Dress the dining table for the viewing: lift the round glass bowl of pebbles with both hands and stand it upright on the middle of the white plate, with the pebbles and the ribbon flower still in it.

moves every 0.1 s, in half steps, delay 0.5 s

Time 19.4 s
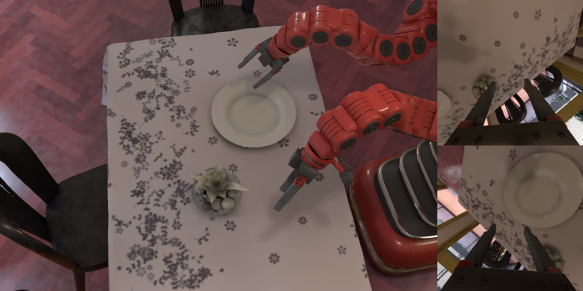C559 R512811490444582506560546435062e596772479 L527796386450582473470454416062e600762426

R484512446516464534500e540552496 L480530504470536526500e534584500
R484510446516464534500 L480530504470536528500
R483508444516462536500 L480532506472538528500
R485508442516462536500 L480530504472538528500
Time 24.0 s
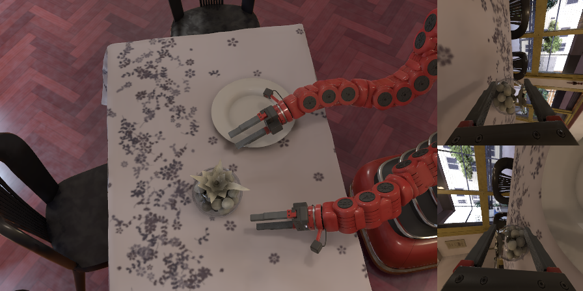C559 R501836452412526459526596506062e610825485 L513836389404526505474404495062e620824415

R419536433e404474507 L410538523498500500500
R421540429e396466507 L408542527
R433536437 L416536529e438478463
R456526454 L438530529e448484478
R474516468 L456522528e458492492
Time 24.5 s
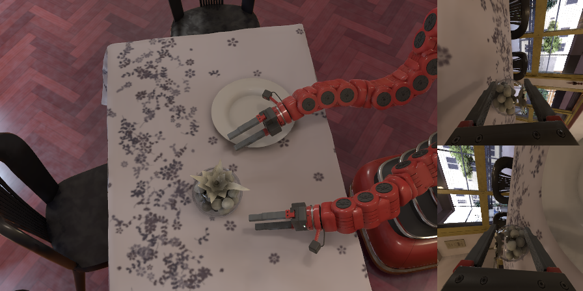C559 R498837450412526459526597506062e606824485 L510837389403526505474404495062e617824412

R488508482 L474510518
hold
hold
hold
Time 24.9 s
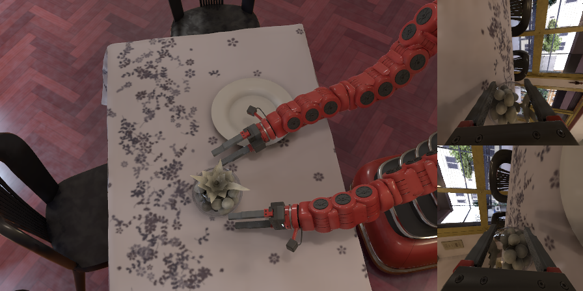C559 R486844439412526459526596506062e592820485 L496843394403525505474403496062e609821407

R502496502
L502496500
hold
hold
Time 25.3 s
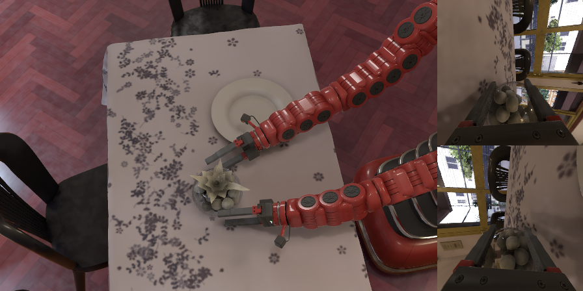C559 R484845436412526459526596506062e589818484 L492846396404526505474404496062e606820407

R504498488 L500494514
R508498476 L498494526
R512498466 L496494536
R512496466500502500489 L496494538500500500489
R512494470 L496494534
R512492470
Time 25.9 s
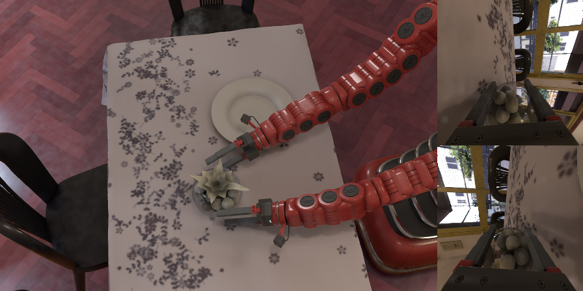C559 R483845436412526459526596506062e589819484 L491846396404526504474404496062e605820407

R512490468 L496492538e492504514
R512490464 L498490542
R510482464 L500482542
R508470464496492500500 L500468542
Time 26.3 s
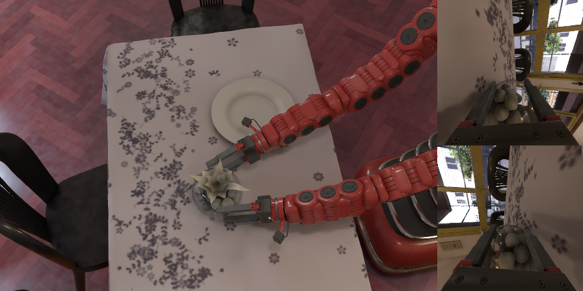C559 R484846434412526461526596506062e590820481 L491845398403526502474404496062e605820409

R510444464496492500506 L500442542504510502506
R510418464 L500418544
R512406464 L500404542
R512410464 L500410542
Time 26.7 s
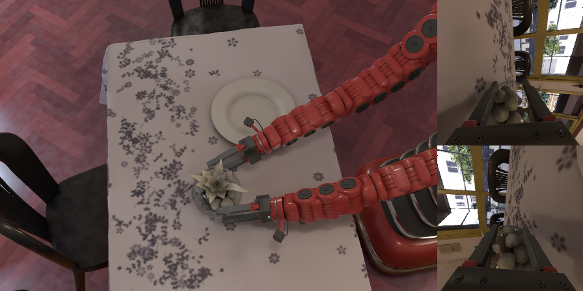C559 R484845434411527463526596506055e591821480 L490846398403526500474404496055e605821411

R512432464 L498432540
hold
hold
hold
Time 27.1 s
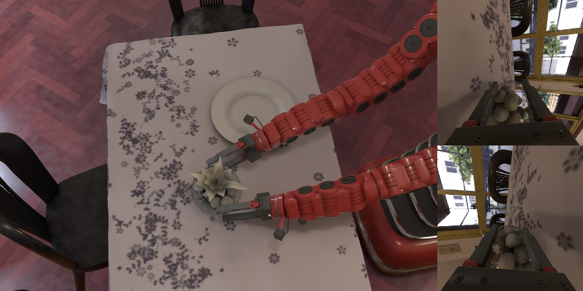C559 R484839434411528464527596507054e591819480 L490839398404526500474404496055e605819412

hold
hold
hold
hold
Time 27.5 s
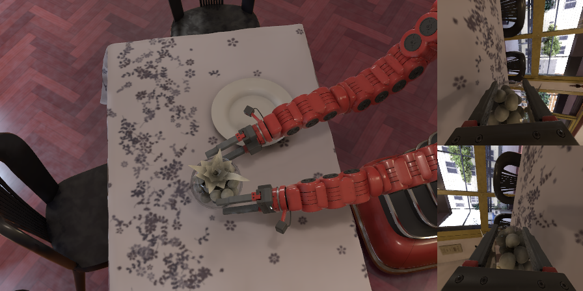C559 R484830434411528464527596507054e591816479 L491830398403526500474404496055e605817413

hold
R516488478 L502490552
R522488492 L507490566
R530488514 L517492588
R536488536 L523492608e517510570
R543488558e532532548 L531492630e523510590
R549488576 L537490646
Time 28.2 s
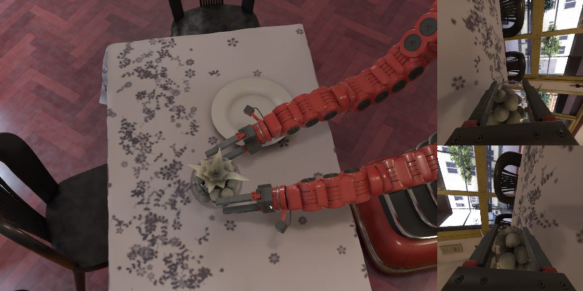C559 R484830434411527464527596506054e591816480 L491830398403526500474404497055e605817413

R555490589 L543494658504510500500
R555486594 L545492662
R557490597 L547496664
R555490597 L547496664
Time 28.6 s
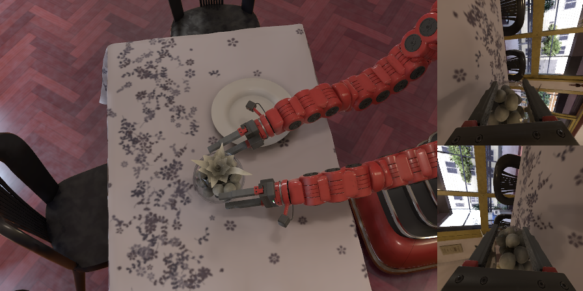C559 R487830441411528464527596507054e595820485 L494830405403526499474403496055e608820422

R557490597 L549496662
R555490599e539522596 L549496662e551484606
R557490599e541518596 L549496662e551478602
R555492599e541514594 L549498660
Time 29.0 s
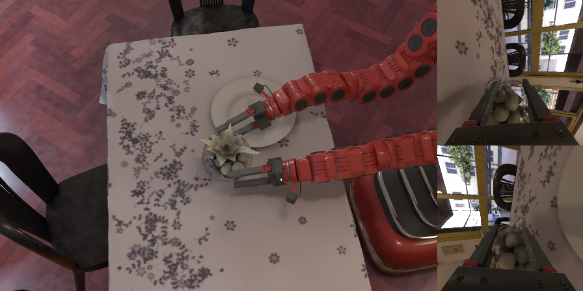C559 R493830459411528464527596507054e602826497 L500829423403526499474403497054e615821440

R555498599e543512596 L549506660e553486583
R553510596e547514592 L547518656e549500568
R547524584 L543532642e545510554
R541536566 L537546626e536520538
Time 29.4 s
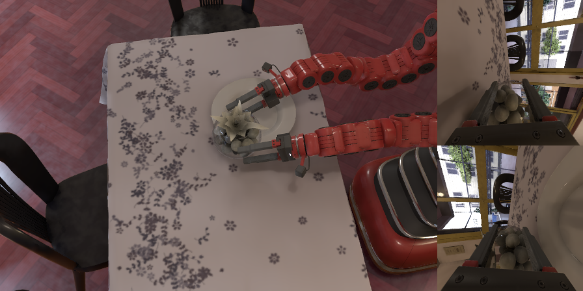C559 R501830478411528464528596507054e609830512 L508830442403526499474403497054e624819456

R534542544 L529552604e528524524
R526544524 L521552584e514530510
R518538506 L513546566e506530500
R512532494 L508538552e498528494
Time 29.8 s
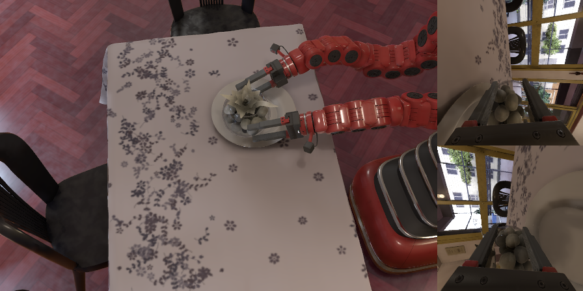C559 R508832497411528464528596506054e616832527 L515831460403526499474403497054e632817468

R508520484 L504528544
R506510478 L500516538
L500508534
R506498474
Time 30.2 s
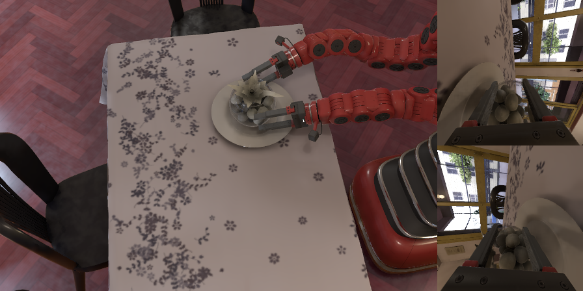C559 R512839507411528463527596507054e622835533 L519839471403526500474403496054e636821471

hold
hold
hold
R504496482494492498510 L498502526504508498510
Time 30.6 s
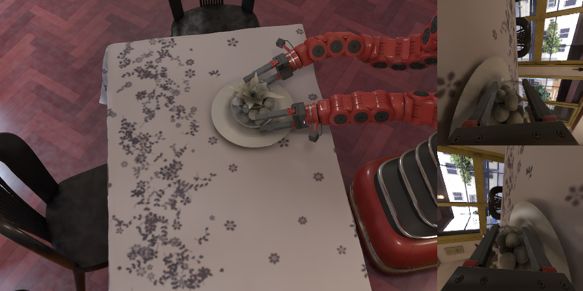C559 R513844509411527463527596507054e623836534 L520843473403525500475403497054e637824470

R504494488 L498500518
R502492498 L498498510
R502494510 L500498496
R504488526 L506492480
R508478544496498500492 L518482460502502498492
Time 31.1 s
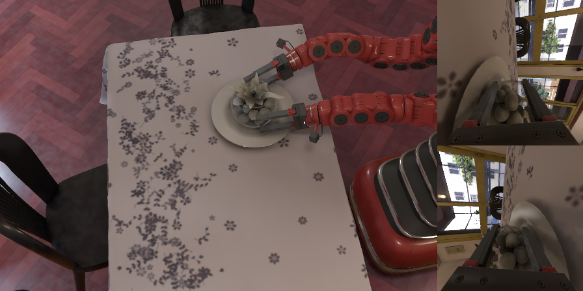C559 R513844509411527463526596507054e623836534 L520844473403524500476403496054e637824470

R517458562 L537460440e528524468
R529442574500500500516 L555438428500502500516e540520462
R537426580 L567420425
R543416578 L573412429
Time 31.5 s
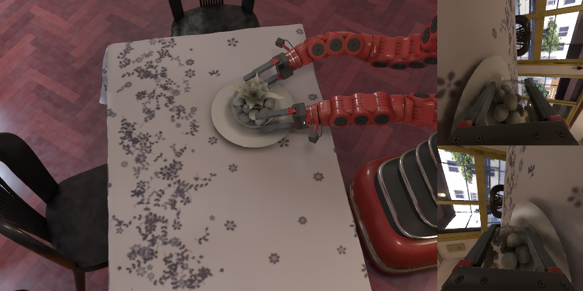C559 R513843509412526460526596506064e622835536 L520844473403525503475403496064e637825469

R539420564 L567418441
R536436550 L554434453
R524456530 L536456468
hold
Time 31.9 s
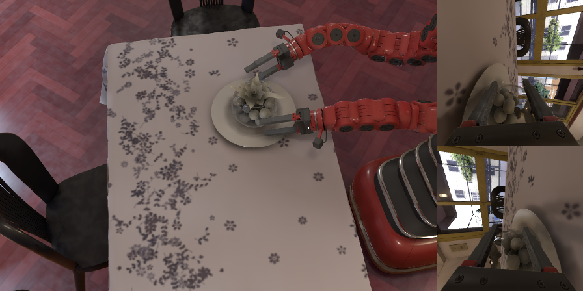C559 R515838519412526460526596505063e624832543 L525839465404526504474404496056e642828463

hold
hold
hold
R502496500
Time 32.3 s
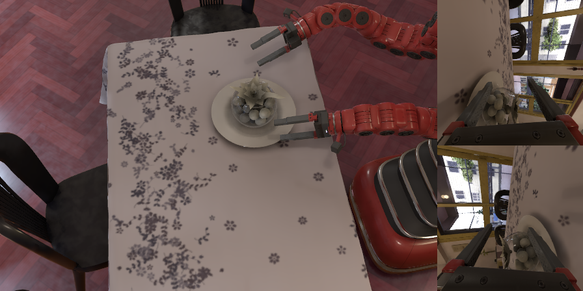C559 R521827529412526460526596506080e627828550 L534827456403526505474403496080e647828459

hold
hold
L502498496
hold
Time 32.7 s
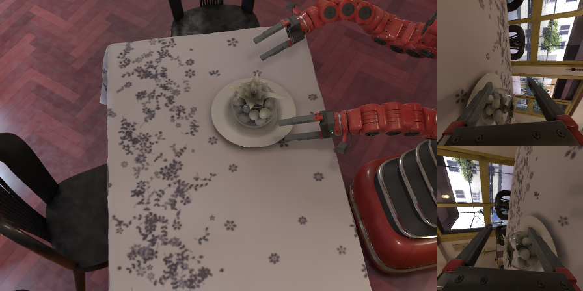C559 R522825530412526460526596506080e627827551 L536825454404526504474404496080e647827459

L502498494
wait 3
L502498500
hold
hold
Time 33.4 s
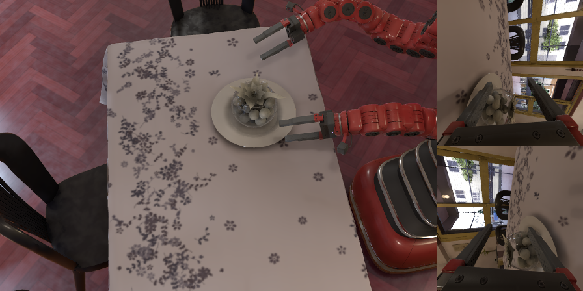C559 R522825530412526460526596506080e627827551 L536825454404526504474404496080e647828459

hold
hold
hold
hold
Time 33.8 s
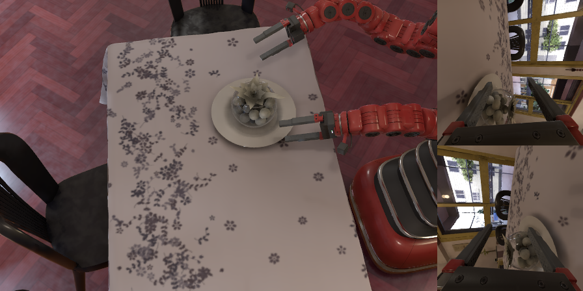C559 R522825530412526460526596506080e627827551 L536825454404526504474404496080e647828459

hold
hold
hold
hold
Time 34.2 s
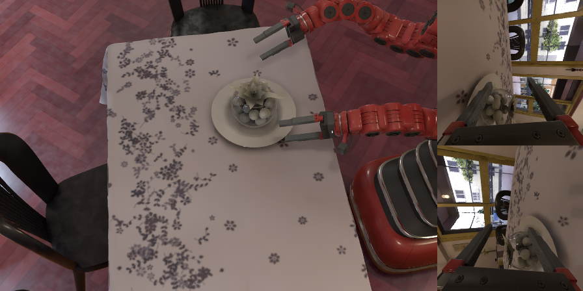C559 R522825530412526460526596506080e627827551 L536825454404526504474404496080e647828459

done
